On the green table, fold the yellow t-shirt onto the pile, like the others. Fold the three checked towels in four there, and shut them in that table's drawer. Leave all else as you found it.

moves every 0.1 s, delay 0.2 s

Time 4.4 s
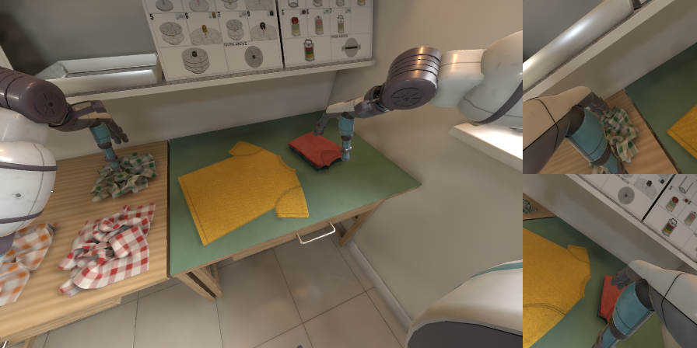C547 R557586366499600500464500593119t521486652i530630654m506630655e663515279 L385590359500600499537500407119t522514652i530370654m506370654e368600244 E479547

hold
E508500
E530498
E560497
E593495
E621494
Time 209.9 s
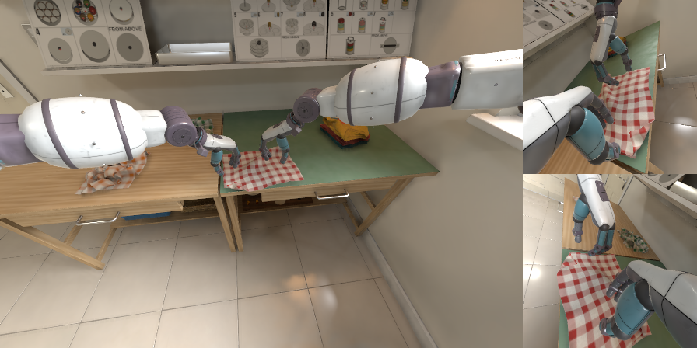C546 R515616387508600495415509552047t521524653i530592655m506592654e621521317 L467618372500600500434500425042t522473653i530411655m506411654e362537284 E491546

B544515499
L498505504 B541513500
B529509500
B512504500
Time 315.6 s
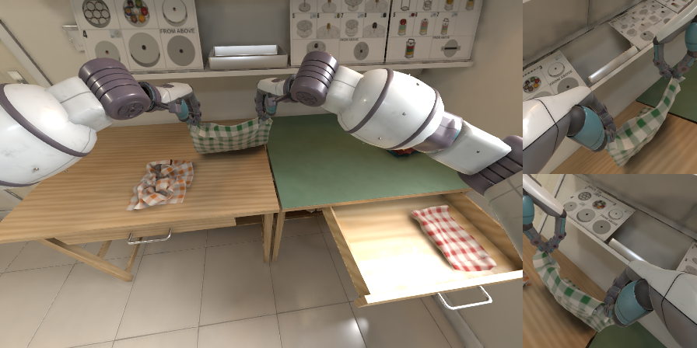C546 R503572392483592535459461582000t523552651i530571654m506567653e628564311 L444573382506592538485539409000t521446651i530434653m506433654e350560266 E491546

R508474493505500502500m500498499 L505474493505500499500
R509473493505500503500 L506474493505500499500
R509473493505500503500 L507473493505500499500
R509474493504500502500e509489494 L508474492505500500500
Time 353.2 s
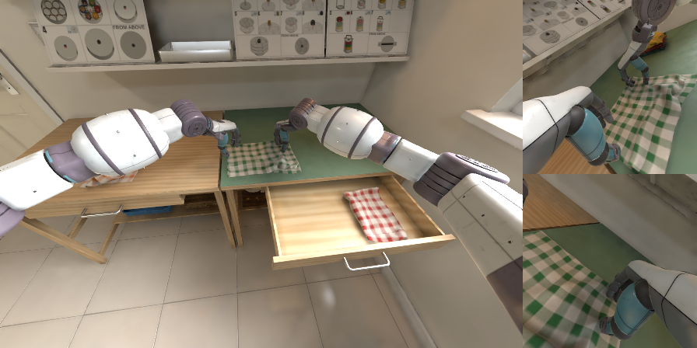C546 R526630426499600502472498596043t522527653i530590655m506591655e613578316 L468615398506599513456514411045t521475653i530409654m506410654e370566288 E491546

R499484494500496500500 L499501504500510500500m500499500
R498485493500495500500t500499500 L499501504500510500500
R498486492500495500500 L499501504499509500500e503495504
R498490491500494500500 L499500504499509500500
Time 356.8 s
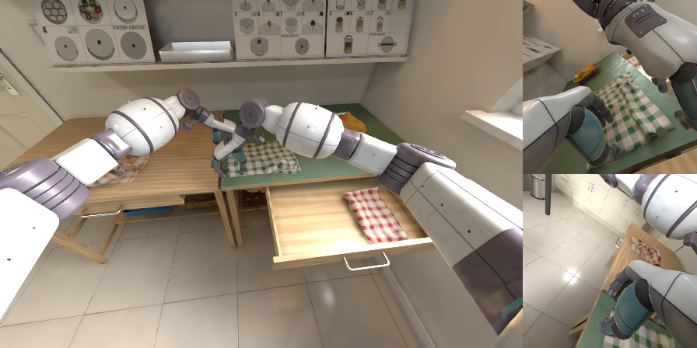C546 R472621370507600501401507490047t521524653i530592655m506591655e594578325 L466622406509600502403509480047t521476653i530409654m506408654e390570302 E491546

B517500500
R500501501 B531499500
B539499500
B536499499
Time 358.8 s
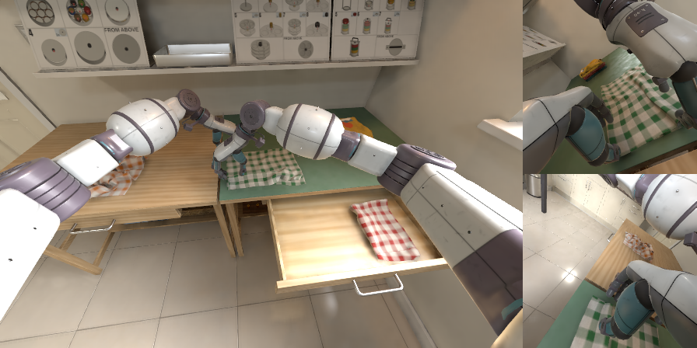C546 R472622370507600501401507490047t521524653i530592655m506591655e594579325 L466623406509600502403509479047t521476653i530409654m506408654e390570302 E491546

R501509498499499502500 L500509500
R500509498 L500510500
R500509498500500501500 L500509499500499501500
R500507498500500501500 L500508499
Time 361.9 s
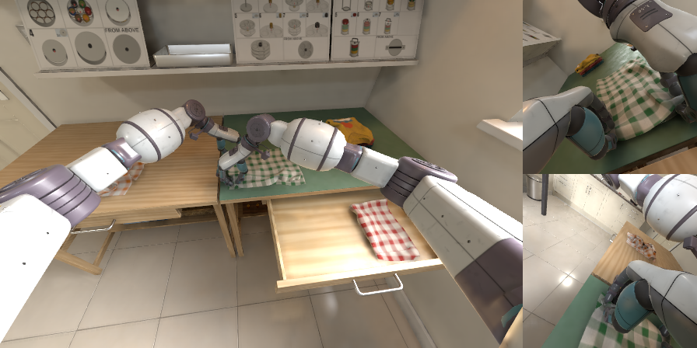C546 R474632368501600501401501489012t522546650i530575652m505582653e597585321 L467633407507600502403507479011t523455650i529426652m506420653e393575302 E491546

R504505501t500504499i500496500m501493500 Lt500494499i500503500m500502500
Rt500504499i500496499m500493499 L503505501i500503500m500503500
R504506501t500504499i500496499m500493499 L504505501t500493499
R505506501t500504499i500496499m500493499 L504505501t500492498i500503499m500503500
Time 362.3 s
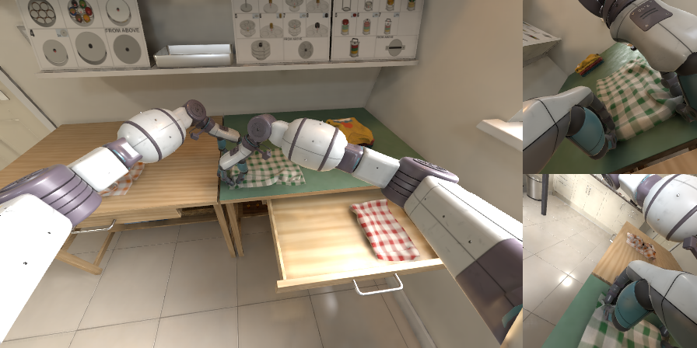C546 R474631368501600501401501489008t522549650i529573652m506581654e598585321 L468633407507600502403507479009t523455650i529428652m506423653e393575303 E491546

L504505501t500491498i500504499
R505506501t501504499 L504505501m500502500
Ri500496499m500494499 L503504501m500502499
R505505501 L503504501t501492498i500504499m500502500
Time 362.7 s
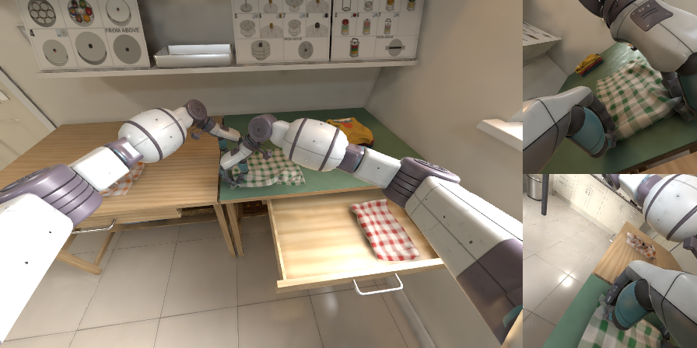C546 R475631368501600501401501489004t522551650i529571652m506578654e598585321 L468633407507600502403507479004t522452650i529430652m506426653e394575303 E491546

Rt501505499m500494499 L503504501m500502500
R504506501m500495499 L503505501
Ri500495499 Lt500492498i500504499m500502500
Rt501505498m500495499
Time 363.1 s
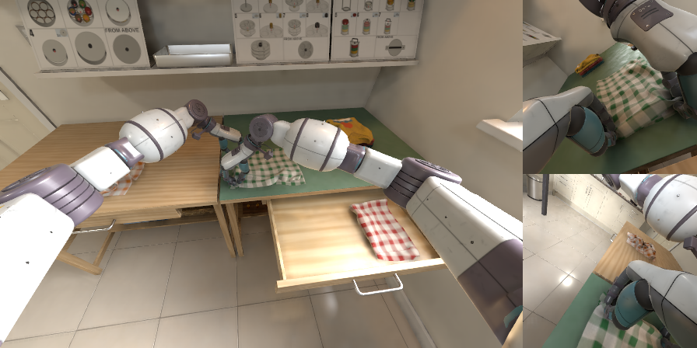C546 R476632368501600501401501489002t522551650i529570652m506575653e599585321 L469633407507600502403507479000t523451650i529432652m506428653e394575303 E491546

R502505501t501506498 Lm500502500
Ri500494498 Lt500492498i500504499
R502506501i500493498m500498500 Li500505499m500502500
Lt500491497
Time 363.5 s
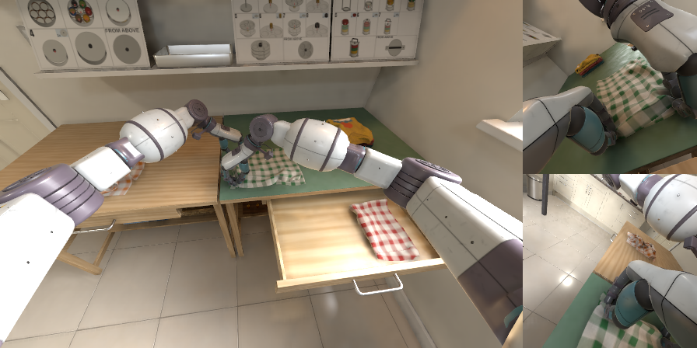C546 R476632369501600501401501489000t522552650i530571653m506571653e599585321 L469633407507600502403507479000t523450651i529432652m506430653e394575303 E491546

Rt501506498 Li500506499m500502500
Rt501507498 Lt500490497i500506498
Ri500493498m500498500 Lm500502499
R502505501 L501505501i500506498
R502502501i500492498 L501501501499500500500t501489496m500502499
R502498501t501508498 L502497501
R502493501m501498499 L503493500500501501500t501491497
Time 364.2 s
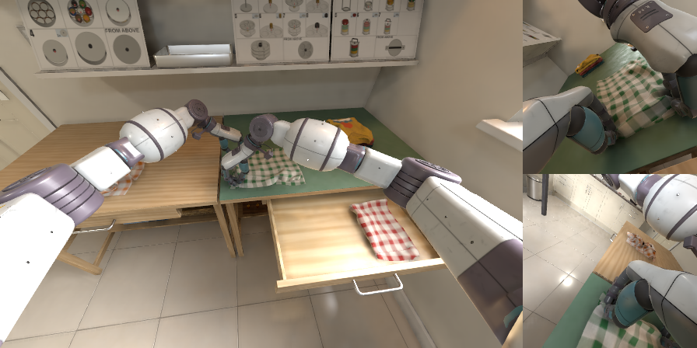C546 R476631369501600500401501489000t522552650i530571653m506570653e599585321 L469632407507600502403507478000t522449651i530433653m506433652e394575303 E491546

R502488501i499492497m501498499 L502489499500501502500
R502485500500500501500t501509497i499491497m500497499 L502485500m500501500
R502485500 L503485500499500501500i499506498
R503485501499500501500 L505486500499500502500
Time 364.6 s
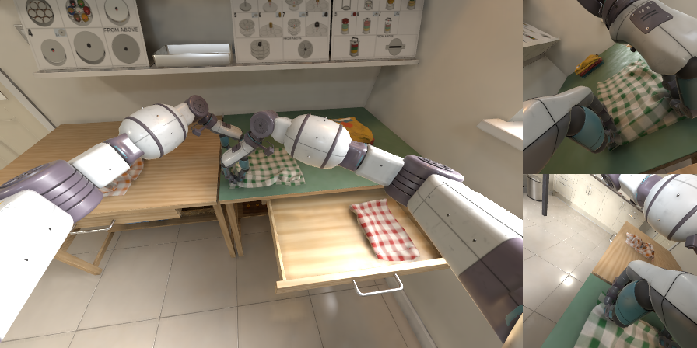C546 R477628369501600500401502489000t522552651i530570654m506569653e599584321 L470629407505600501402505479000t521446650i530433653m506434652e394573304 E491546

R504488502499500501500i500491497 L505489501t501506503i500499501m500498502
Rt502509497 L503494501500500501500t501504503i500502501m500501502
hold
Rt501509497 Lt501501501i500501500m500499501
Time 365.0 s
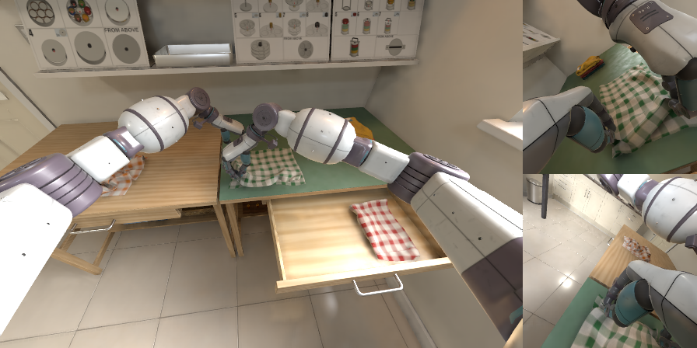C546 R478622369500600500401500489000t522553651i530568653m506567653e601582321 L472623407503600500402503479000t521448651i529432654m506433653e395570305 E491546

R500500500m501498500 Lt501493498i500505498m500502499
L500500500t502486495i500509496m500504498
Lt502484494i500510496
R501503500i499492497 Lt501493498i500505499m500501500
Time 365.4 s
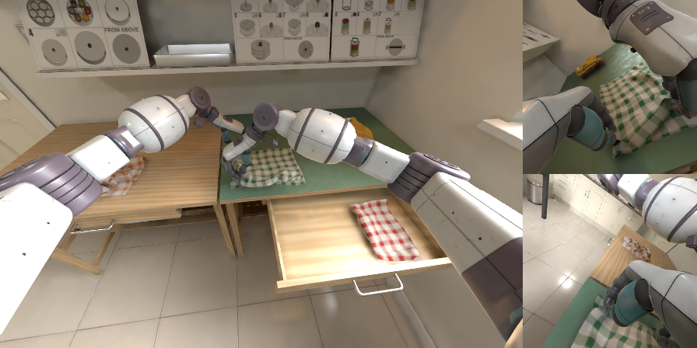C546 R478622369500600499401500489000t522553651i530567653m506567653e601582321 L472623407503600500402503479000t521449653i530434654m506434654e395569305 E491546

R502505500 Lt501500500i500502500m500498501
R503506500t501510497 Li500501500
R503505501
R503504501 Lt500501499i500499499m500498500
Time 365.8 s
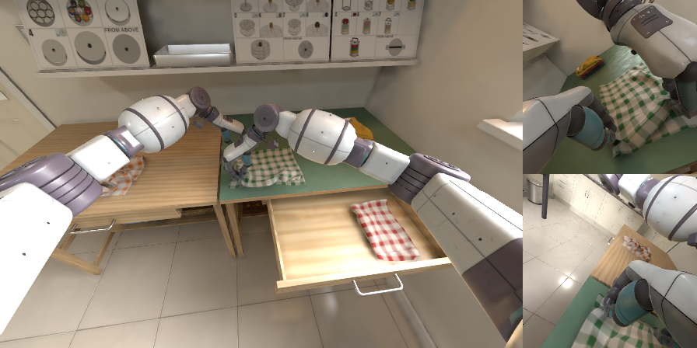C546 R479623369500600499401500489000t522553651i530567653m506567653e601582321 L472623407503600500402503479000t521448653i530434655m506435654e395569305 E491546

R502504500t501510496m500497499 Lt500503500i500498500m500497500
R502504500i500491497 Lt500507500i500495500m500495500
R502504500 L499500500500500499500t501504501i500497500
R502504500 Lt501505501i500495500m500495501
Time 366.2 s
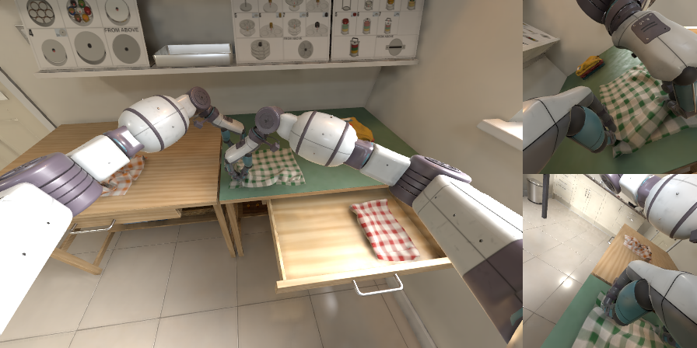C546 R480625369500600499401500489000t522553651i530567653m506568653e602583320 L472623407503600500402503479000t521451652i530433654m506433654e395569305 E491546

R501504500 L500501499
R501503500 L500501499501500499500t500504500i500496500m500496500
R501502500m500497499 Lt500502500m500498500
R501502500 Lt500504500i500496500m500496500
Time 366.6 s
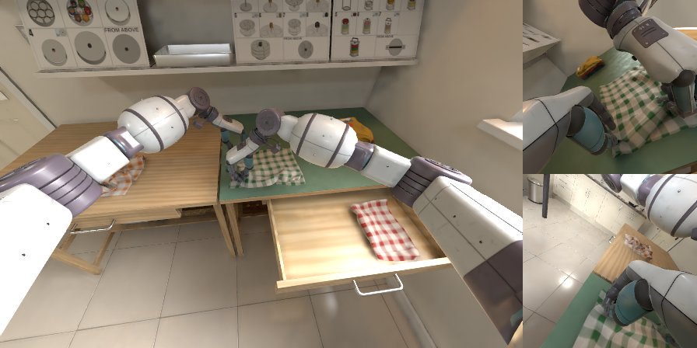C546 R480627369500600499401500489000t522553651i530567654m506567653e602584319 L472623407504600500402504479008t522456653i530428654m506427655e395570305 E491546

L500500500t500502500i500498500m500499500
Rt501505498i499496498m500499499 L500501500500500499500t500505500i500495500m500496500
R500500499t500496500i500502500m500503500 L499501500t500502500i499499500m500499500
R499500499t499489502i500508501m500508501 L498501500500499498500t500505500i499496500m500495500
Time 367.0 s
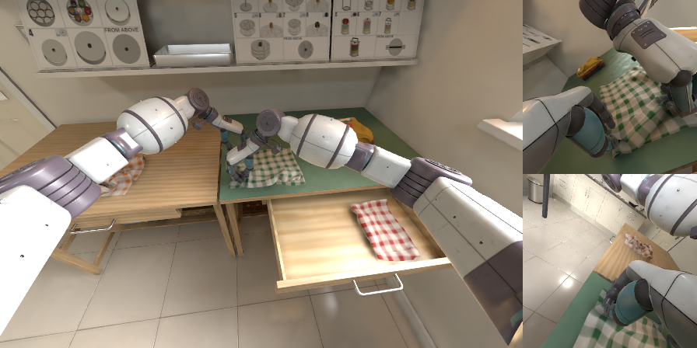C546 R481627369500600499401500489000t522553651i530566654m506567653e603584319 L471623407505600501402505479015t521459653i530424654m506424655e394570304 E491546

Rt500491502i500505501m500505501 L499501499t500502500i500499500m500498500
R499499500t500490502i500507501m500506501 L499503499501500498500t500505500i500495500m500495500
R499499499501500500500t500496500i500503500m500502500 L499503499t500501500i500498500m500499500
R498500499t500495500i500505500m500505500 L498503500500500499500t500504500i500495500m500496500
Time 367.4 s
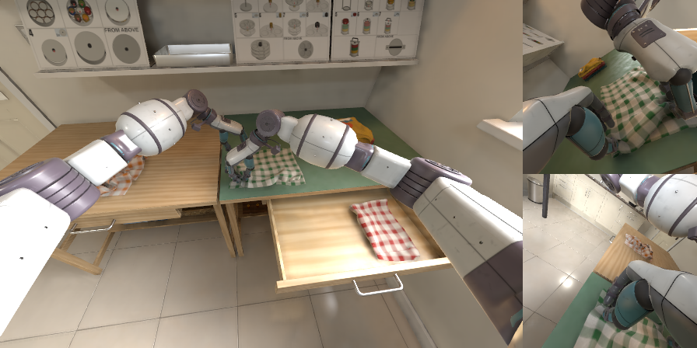C546 R481627369500600499401500489009t521544653i530573654m506573654e603584319 L471624407507600502403507478022t521464653i530421654m506420654e393572304 E491546

Rt500499500i500501500m500501500 L499502500t500502500i500498500m500498500
R499500500500500499500t500496500i500504500m500504500 L500503500t500505500i500495500m500495500
R499500500t500498500i500502500 L500503500t500502500i500499500m500498500
R499500499500500499500t500495500i500505500m500506500 L499503500t500505500i500496500m500496500
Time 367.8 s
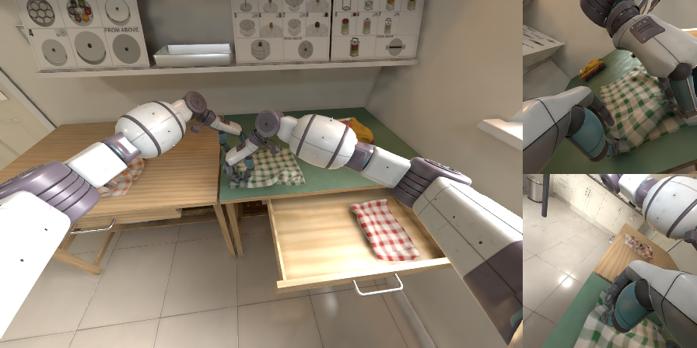C546 R480627369500600500401500489017t521539653i530577654m506576654e602584319 L471625406509600502403509479030t521467653i530417654m506417655e393573303 E491546

R499500499500500498500t500498500i500501500m500502500 L499504500t500502500i500499500m500499500
R498500499500500498500t500496500i500504500m500504500 L500504500t500505500i500495500m500495500
R498500500500500498500t500494500i500506500m500506500 L500503500t501507500i500493500m500493500
Rt500490500i500510500m500509500 Lt501509500i500491500m500491500
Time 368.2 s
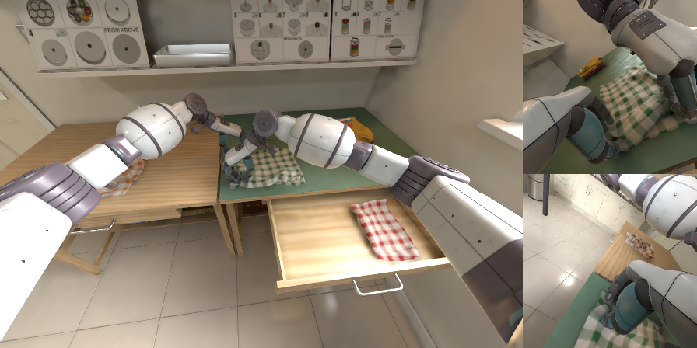C546 R480627368502600500401503489025t521536653i530580654m506581654e601584320 L471627407509600502403509479037t521471653i530413654m506413655e393574303 E491546

R500499500t500489500i500511500m500511500
Rt500489500i500510500m500510500 Lt500504500
hold
hold
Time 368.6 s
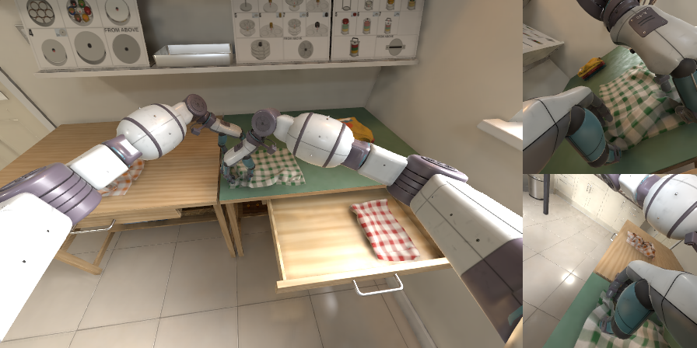C546 R479627368504600500401504489046t521525653i530591654m506591654e601583320 L471627407509600502403509479054t522479653i530404654m506404655e393574303 E491546

hold
hold
R500502500 L500502500
R500503500 L500505500
R500505500 L500506500
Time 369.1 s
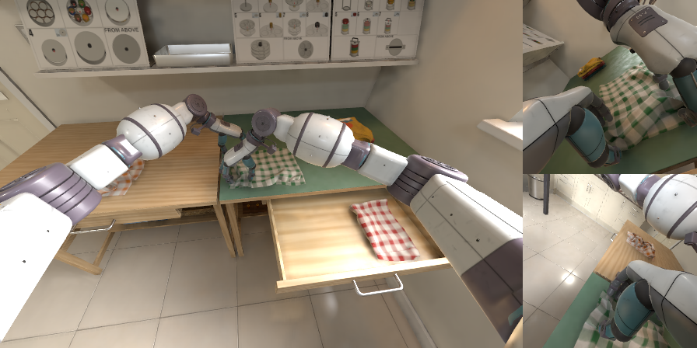C546 R479627368504600500401504489056t521520653i530596654m506596654e601583320 L471627407509600502403509479056t521480653i530404654m506404655e393574303 E491546

R500505500 L499506500
R500505500 L499506499
R500504500 L500505499
L500503500
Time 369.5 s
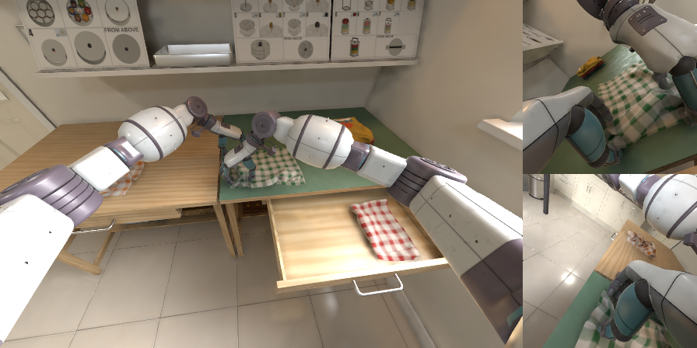C546 R479629368504600500401504489056t521520653i530596654m506596654e601584320 L470630406509600502403509479056t521480653i530404654m506404655e393575302 E491546

R500501499500500501500
R500500500
hold
hold
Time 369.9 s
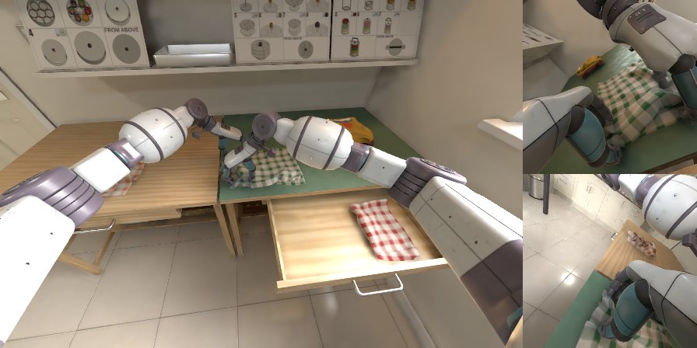C546 R479630368503600500401503489056t521520653i530596654m506596654e601584320 L470631406509600502403509479056t521480653i530404654m506404655e394576302 E491546

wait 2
R500501500 L500501500
R500502500 L500502500
R500504500 L500503500
R500504500 L500504500
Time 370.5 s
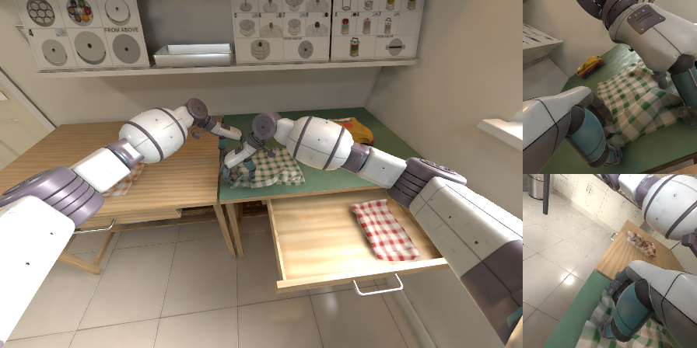C546 R479630368503600500401503489056t521520653i530596654m506596654e601585320 L470631406509600502403509479056t521480653i530404654m506404655e394576302 E491546

R500504500 L500505500
R501505500
hold
R500504500500500499500t501500500i500501501m500500501
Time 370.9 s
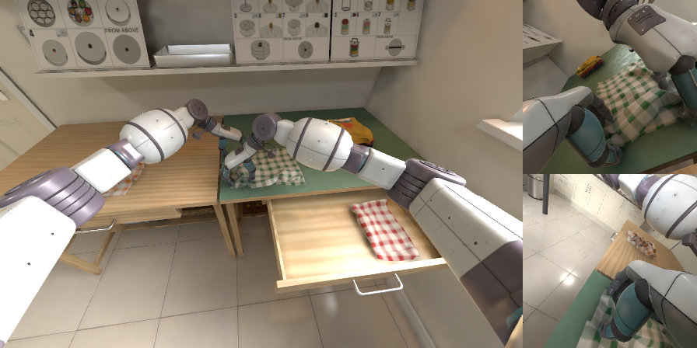C546 R479631369502600501401502489056t521520653i530595654m506596654e601585320 L470632407508600502403508479055t521480653i530404654m506404655e394576303 E491546

R501505500t501502500m500501500 L501504501t500499500
Rt501508499i500497500m500499500 Lt500494500i500503500m500502500
R502505501t501514498i500492499m500497499 L502505501t501489499i500506499m500503499
R503504501t501518497i500489498m500494499 L503505501t501484498i500509499m500505499
Ri500489498 L504504501
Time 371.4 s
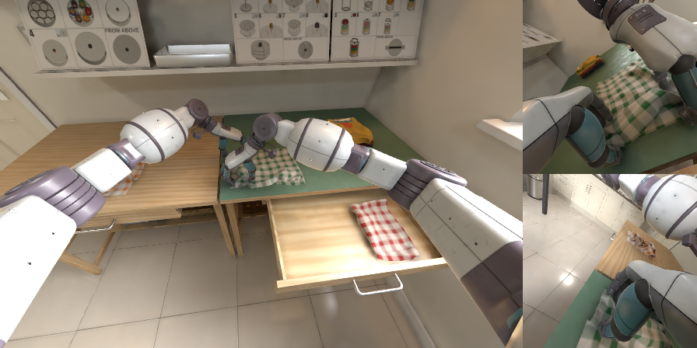C546 R479631369502600501401502489054t521521653i530596655m506596654e601586320 L470632407508600502403508479055t521480653i530404654m506404655e394576303 E491546

R504504501t501510499i500489499m500495500 Lt501485497i500508499m500505499
R504504501t500506499i500490499m500495500 L502503501t501490498i500508499m500506499
R504504501t500505500m500495500 L502503501t500492499i500507499
R504504501t500505499i500490498m500495499 L502503501t500494499i500507499m500505500
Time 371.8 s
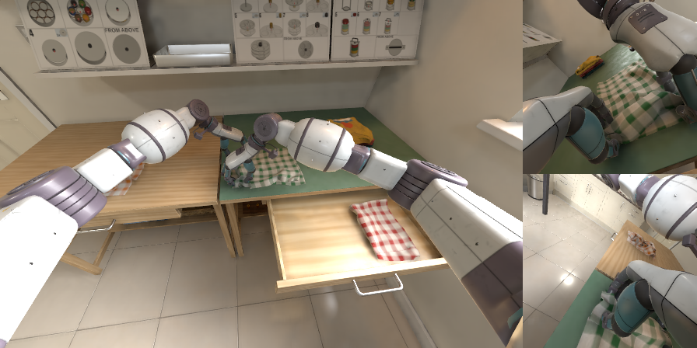C546 R480631368502600500401502489031t522538650i530589654m506590653e602586319 L472632407508600502403508479034t522465651i530412654m506409653e395577303 E491546

R504504501t500505500i500491499m500496500 L502504501t500495499i500507499m500504500
R504504501t500505499i500491499m500496500 L502504501t500495499i500507499m500504500
R504504501m500496500 L502504501t500495500m500504500
Rt500504499i500492499m500496500 Lt500495499i500506499
